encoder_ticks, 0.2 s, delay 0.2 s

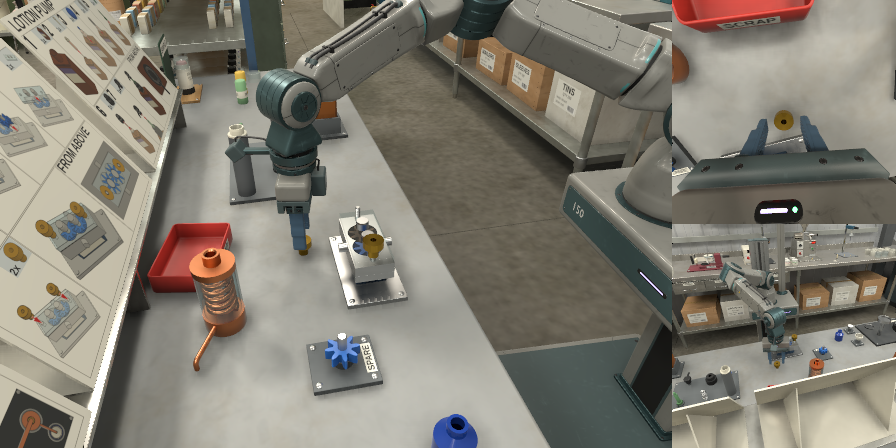R joints 36 66 65 77 -60 73 -140, 674 -36 844, 0 0 -100, -16 -99 0, 46. Torso joints 461. Base. Camera 681 594 1296, -8 -81 -57, -99 13 -4
2462,2801,2787,2927,1362,2882,460,46,461,0,0,2048

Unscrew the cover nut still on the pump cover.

2440,2722,2734,2906,1465,2887,999,46,461,0,0,2048
